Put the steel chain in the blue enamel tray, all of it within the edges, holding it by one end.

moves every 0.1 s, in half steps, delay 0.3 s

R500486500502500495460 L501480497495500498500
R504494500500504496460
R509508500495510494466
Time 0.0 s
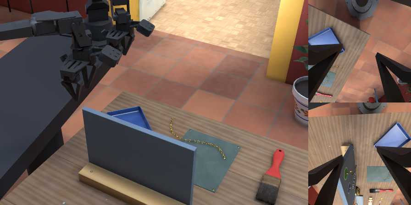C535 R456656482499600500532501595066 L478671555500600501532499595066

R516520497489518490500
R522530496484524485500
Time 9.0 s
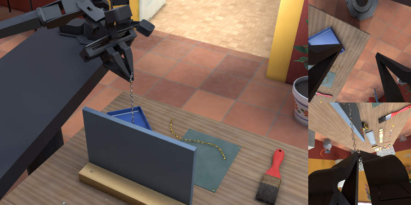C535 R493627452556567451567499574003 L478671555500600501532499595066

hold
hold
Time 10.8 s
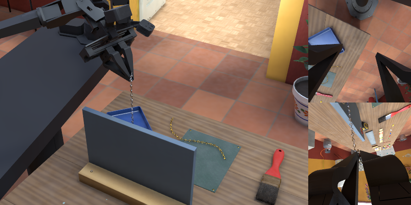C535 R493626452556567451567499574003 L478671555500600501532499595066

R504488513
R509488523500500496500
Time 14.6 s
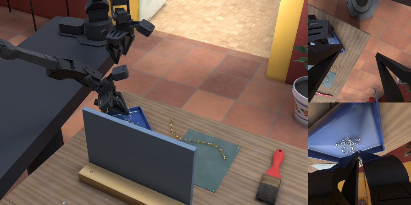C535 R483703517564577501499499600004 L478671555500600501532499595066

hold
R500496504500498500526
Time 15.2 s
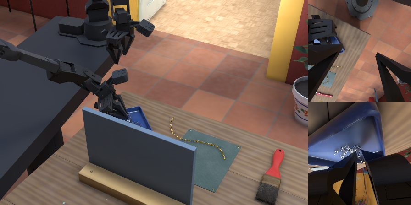C535 R483706518564577502498500600024 L478671555500600501532499595066

R495464504502500495500
R487436504504500494500
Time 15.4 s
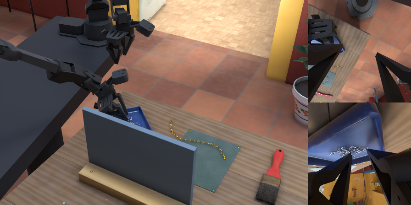C535 R483706518564577502498500600030 L478671555500600501532499595066

R472412502
R460388504
R448378503
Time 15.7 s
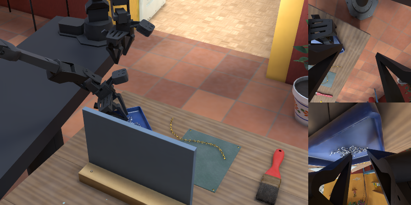C535 R482706518564577501498500600030 L478671555500600501532499595066

R439380503507500492500
R439386503
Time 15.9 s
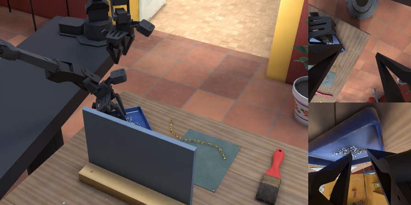C535 R480705517563578500498501600030 L478671555500600501532499595066

R443396501
R456410501
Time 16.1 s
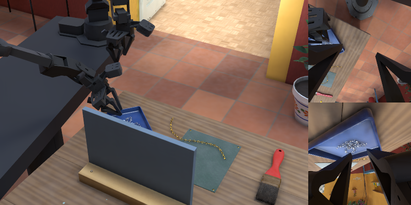C535 R477699517563577500498501600030 L478671555500600501532499595066

R467424500
R480440501
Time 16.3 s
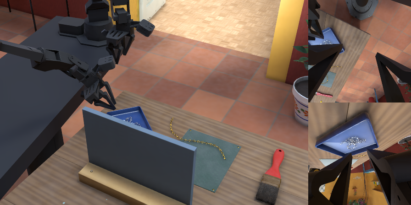C535 R472693517564577501498501600030 L478671555500600501532499595066

hold
R495460503
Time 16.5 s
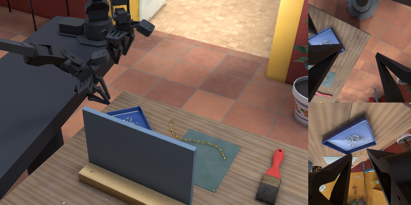C535 R468688517564577501498501600030 L478671555500600501532499595066

hold
hold
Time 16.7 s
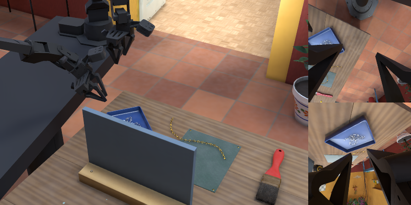C535 R466685517564577501498501600030 L478671555500600501532499595066

hold
hold
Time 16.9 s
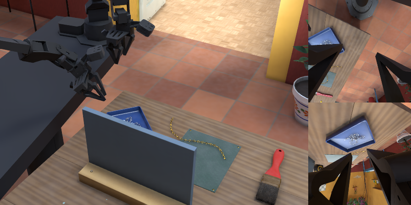C535 R465685517564577501498501600030 L478671555500600501532499595066

hold
hold
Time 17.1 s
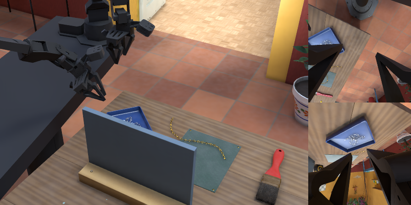C535 R465685517564577501498501600030 L478671555500600501532499595066

hold
hold
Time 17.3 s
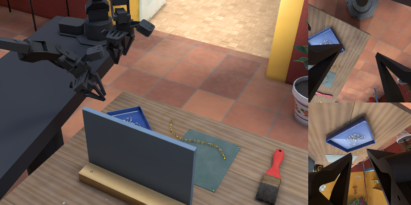C535 R465685517564577501498501600030 L478671555500600501532499595066

hold
hold
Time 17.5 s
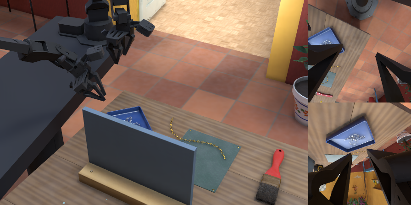C535 R465685517564577501498501600030 L478671555500600501532499595066

hold
hold
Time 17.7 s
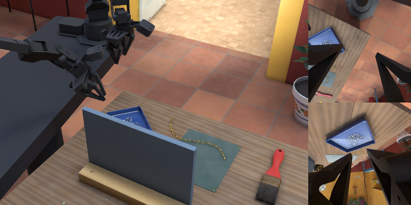C535 R465685517564577501498501600030 L478671555500600501532499595066

done
